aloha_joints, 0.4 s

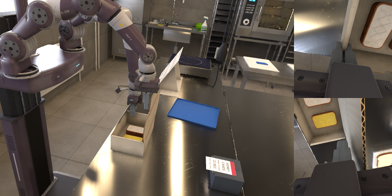R joints -15 43 15 77 -2 41 -73, 542 -66 234, 8 0 -100, 100 0 8, 0. L joints -12 51 28 86 0 15 12, 441 110 70, -1 0 -100, 0 -100 0, 9. Torso joints 890. Base. Camera 683 -878 691, -15 88 -46, 97 22 9
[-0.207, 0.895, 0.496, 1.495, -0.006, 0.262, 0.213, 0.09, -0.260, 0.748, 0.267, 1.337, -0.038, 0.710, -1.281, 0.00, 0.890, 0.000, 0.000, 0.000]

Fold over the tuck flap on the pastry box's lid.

[-0.207, 0.900, 0.495, 1.490, -0.005, 0.263, 0.214, 0.00, -0.265, 0.747, 0.304, 1.361, -0.070, 0.601, -1.248, 0.00, 0.890, 0.000, 0.000, 0.000]
